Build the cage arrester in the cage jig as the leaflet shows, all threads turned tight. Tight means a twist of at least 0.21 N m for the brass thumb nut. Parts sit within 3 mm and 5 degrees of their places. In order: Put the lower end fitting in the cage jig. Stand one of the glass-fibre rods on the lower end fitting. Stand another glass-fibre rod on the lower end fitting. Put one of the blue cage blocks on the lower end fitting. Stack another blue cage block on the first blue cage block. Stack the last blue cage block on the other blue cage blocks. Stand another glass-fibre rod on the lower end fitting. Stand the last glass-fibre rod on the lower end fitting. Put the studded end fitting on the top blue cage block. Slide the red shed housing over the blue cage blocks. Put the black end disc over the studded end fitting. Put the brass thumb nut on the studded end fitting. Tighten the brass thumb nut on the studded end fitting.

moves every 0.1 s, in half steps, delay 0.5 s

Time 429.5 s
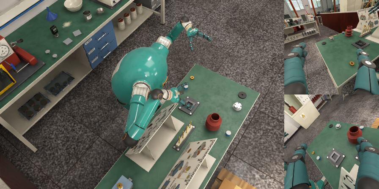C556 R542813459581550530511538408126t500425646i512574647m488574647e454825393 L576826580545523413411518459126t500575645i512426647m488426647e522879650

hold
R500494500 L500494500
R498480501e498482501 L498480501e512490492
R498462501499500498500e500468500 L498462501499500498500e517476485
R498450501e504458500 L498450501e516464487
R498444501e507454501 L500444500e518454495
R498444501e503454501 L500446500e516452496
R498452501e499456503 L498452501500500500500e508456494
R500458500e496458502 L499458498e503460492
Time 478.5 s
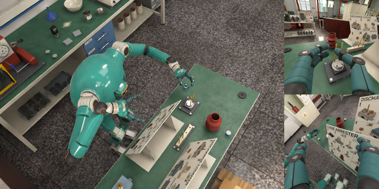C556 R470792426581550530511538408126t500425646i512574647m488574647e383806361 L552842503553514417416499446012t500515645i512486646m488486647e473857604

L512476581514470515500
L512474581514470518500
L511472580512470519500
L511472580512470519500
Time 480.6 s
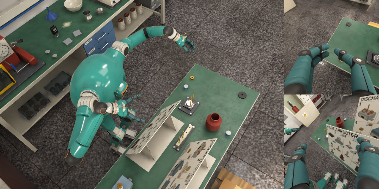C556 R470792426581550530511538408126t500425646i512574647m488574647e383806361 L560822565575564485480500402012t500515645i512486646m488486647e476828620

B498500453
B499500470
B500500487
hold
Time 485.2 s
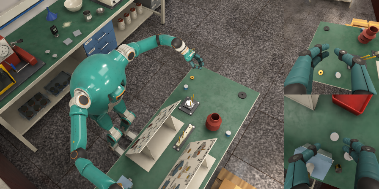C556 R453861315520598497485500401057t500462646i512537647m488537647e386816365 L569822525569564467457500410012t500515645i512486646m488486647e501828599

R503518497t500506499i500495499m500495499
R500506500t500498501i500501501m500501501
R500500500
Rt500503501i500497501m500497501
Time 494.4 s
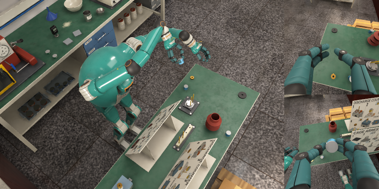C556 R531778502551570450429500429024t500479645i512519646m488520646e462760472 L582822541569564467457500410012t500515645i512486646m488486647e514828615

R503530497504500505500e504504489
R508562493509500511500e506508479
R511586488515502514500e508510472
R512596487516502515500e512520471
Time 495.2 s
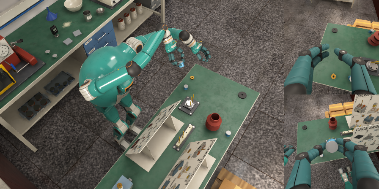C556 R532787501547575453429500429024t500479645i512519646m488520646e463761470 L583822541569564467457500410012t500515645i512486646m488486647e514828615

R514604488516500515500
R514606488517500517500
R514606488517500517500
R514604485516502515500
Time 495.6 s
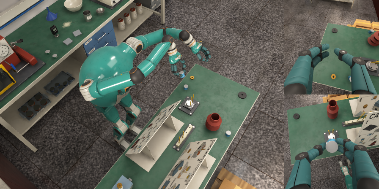C556 R535810498537585463429500430024t500479645i512519646m488520646e467768463 L583822541569564467457500410012t500515645i512486646m488486647e514828615

R515598484515502514500
R515584484513500512500
R520568480509500508500
R523550478507500505500
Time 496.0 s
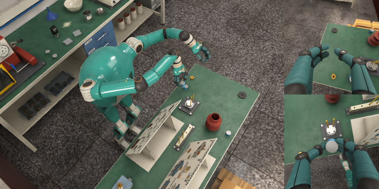C556 R538834496525593473428500431024t500479645i512519646m488520646e471782459 L583822541569564467457500410012t500515645i512486646m488486647e514828615

R522534476
R519520479
R511508488
hold
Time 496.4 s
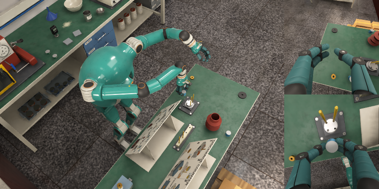C556 R542854492515597483428499431024t500479645i512519646m488520646e473796458 L583822541569564467457500410012t500515645i512486646m488486647e514828615

hold
hold
hold
Rt500510496i500494498m500490496
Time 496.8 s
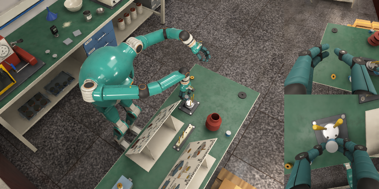C556 R546861487514598485428500431024t500479645i512519646m488520646e473801460 L583822541569564467457500410012t500515645i512486646m488486647e514828615

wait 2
R509502492
R518504484
R520506483501500502500
R518504484
R515506484
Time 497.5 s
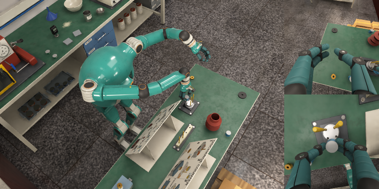C556 R547861487514598485428500431024t500479645i512519646m488520646e473801460 L583822541569564467457500410012t500515645i512486646m488486647e514828615

R511510488
R506512495
R503510497
R502506499
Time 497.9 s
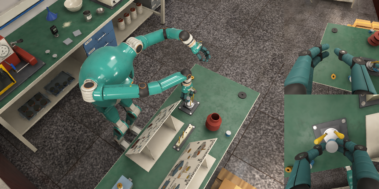C556 R550862485513598486428500431024t500478645i512518646m488520646e473802463 L583822541569564467457500410012t500515645i512486646m488486647e514828615

hold
hold
hold
Rt500506498i500496499m500494498
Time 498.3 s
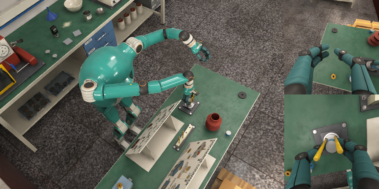C556 R552864482513598486428500431024t500478645i512519646m488520646e473804468 L583822541569564467457500410012t500515645i512486646m488486647e514828615

Rt500501500i500499500m500499500
Rt500499500i500501500m500501500
Rt500497500i500503500m500503500
Rt500496500i500504500m500504500
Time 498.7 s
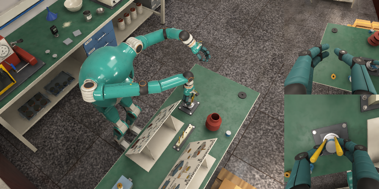C556 R552864482513598486428500431024t500479645i512519646m488520646e473804468 L583822541569564467457500410012t500515645i512486646m488486647e514828615

Rt500492500i500509500m500507500
Rt500494500
hold
hold
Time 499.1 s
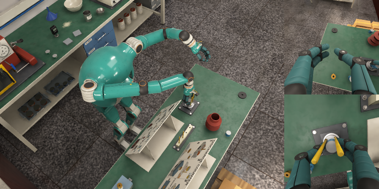C556 R552864482513598486428500431026t500478645i512520647m488521646e473804468 L583822541569564467457500410012t500515645i512486646m488486647e514828615

hold
hold
hold
R497476503
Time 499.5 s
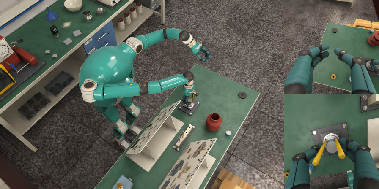C556 R552864482514598486428500431039t500471645i512527647m488527646e473804468 L583822541569564467457500410012t500515645i512486646m488486647e514828615

R494448508
R488428510
R482420516500500500500
R472410519499500498500
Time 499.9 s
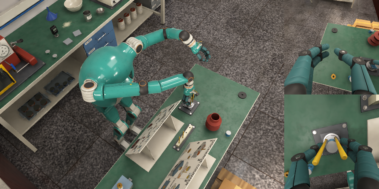C556 R552864482513598486428500431042t500470645i512529647m488529646e473804468 L583822541569564467457500410012t500515645i512486646m488486647e514828615

R464402523497500497500
R460402521497498497500
R456404520496498498500
R449410502493496495500
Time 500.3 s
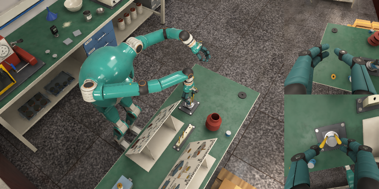C556 R551855484514598486428500431042t500470645i512530647m488529646e473799465 L583822541569564467457500410012t500515645i512486646m488486647e514828615

R440416480491494492500
R432436453491494489500
R431454436490494488500e464474401
R432472421487494488500e453470400
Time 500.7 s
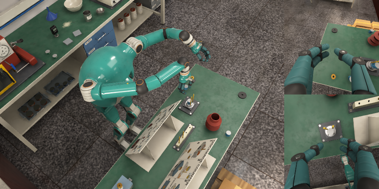C556 R543835488516597484428501430042t500470645i512530647m488529646e472786457 L583822541569564467457500410012t500515645i512486646m488486647e514828615

R434482415487492488500e442462402
R432486413487492488500e433470405
R434486415488492486500e432482413
R435488413488494486500e428490417
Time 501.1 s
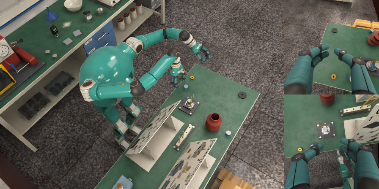C556 R533818486522595480430500428042t500470645i512530647m488529646e467774444 L583822541569564467457500410012t500515645i512486646m488486647e514828615

R435486413488494486500e422494422
R435488416487492488500e413496424
R434486415488492486500
R434484415488494486500
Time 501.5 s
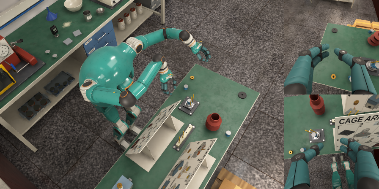C556 R516812467534589471435501424042t500470645i512530647m488529646e454768422 L583822541569564467457500410012t500515645i512486646m488486647e514828615

R435490413488494486500
R435486413488492484500
R436486418490494485500
R449490435491496489500
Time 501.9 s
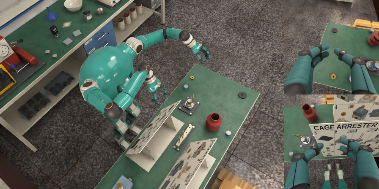C556 R503810450544583466439501421042t500470645i512530647m488529646e437766404 L583822541569564467457500410012t500515645i512486646m488486647e514828615

R465494454493496492500
R473494463495496494500
R473494465495498494500e438524493
R475496468498498494500e453544488
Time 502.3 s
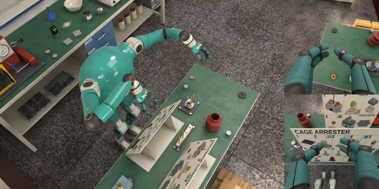C556 R487806429557573462444500417042t500470645i512530647m488529646e411769390 L583822541569564467457500410012t500515645i512486646m488486647e514828615

R482496473499498496500e480564483
R485496476497498497500e491570481
R484498479497498497500e497572484 Le500498500
R483496478498500494500e495568488 Le500498500
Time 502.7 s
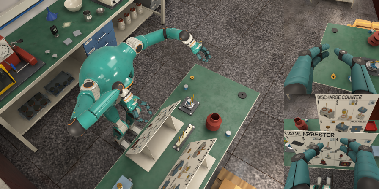C556 R479804419563567461447500415042t500470645i512530647m488529646e390772387 L583822541569564467457500410012t500515645i512486646m488486647e514828615

R483496478498500494500e493562492
R484498479499500496500e492556494
R484498479499500496500e487546498
R483500478497500497500e476536500
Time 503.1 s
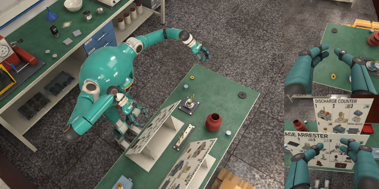C556 R474803412567563460449500414042t500470645i512530647m488529646e384785384 L583822541569564467457500410012t500515645i512486646m488486647e514828615

R479496470496498495500e467538505
R473492457495496491500e461568507
R467494447494496490500e460588511
R471494436492496488500
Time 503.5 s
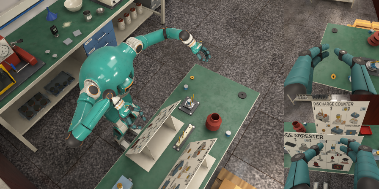C556 R471802407569560460450500413042t500470645i512530647m488529646e382798382 L583822541569564467457500410012t500515645i512486646m488486647e514828615

R483494425492496488500
R500496421494496487500
R522496433494498490500
R533498453495498491500
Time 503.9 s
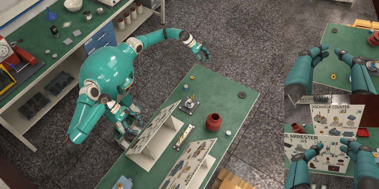C556 R466801401573556461452500412042t500470645i512530647m488529646e375809383 L583822541569564467457500410012t500515645i512486646m488486647e514828615

R532500470
R524502482
R513500491499500498500
hold
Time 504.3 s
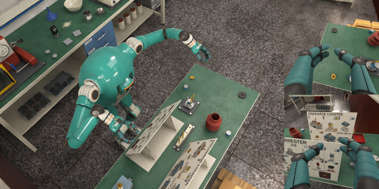C556 R463800386579547461456500410042t500470645i512530647m488529646e369826387 L583822541569564467457500410012t500515645i512486646m488486647e514828615

hold
hold
B501500498
B504501489
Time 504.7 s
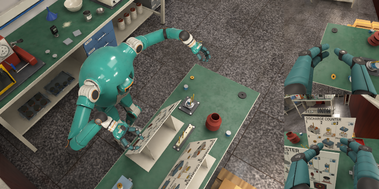C556 R469799378581543461457500410042t500470645i512530647m488529646e371828387 L583822541569564467457500410012t500515645i512486646m488486647e514828615

B510502474
B516503459
B521504447
B524504437
B526504431
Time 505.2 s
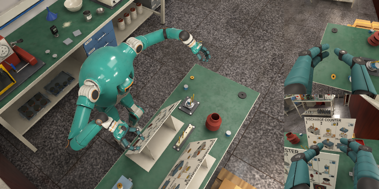C556 R470799377582542461457500410042t500470645i512530647m488529646e371828387 L583822541569564467456500410012t500515645i512486646m488486647e515828615

B527504428
B528504429
B526504433
B522504441
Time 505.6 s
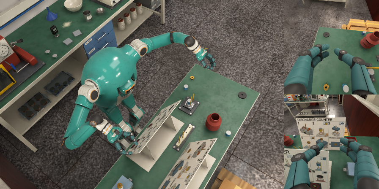C556 R459799369577542452447500415042t500470645i512530647m488529646e362828389 L590822519565564459447500415012t500515645i512486646m488486647e530828600

B518503451
B513502465
B508501480
hold
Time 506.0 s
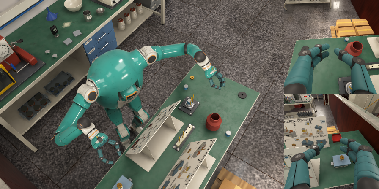C556 R436799357565542437430500428042t500470645i512530647m488529646e345828397 L596822475555564446430500429012t500515645i512486646m488486647e555828567

hold
hold
hold
hold
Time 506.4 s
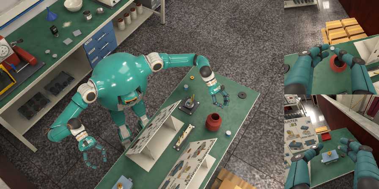C556 R418799351555542428420500440042t500470645i512530647m488529646e335828405 L594822444546564439420501440012t500515645i512486646m488486647e568828541

hold
hold
L506514496507502505500t500503500i500497500m500497500
L515530489515502510500t500511500i500489500m500489500
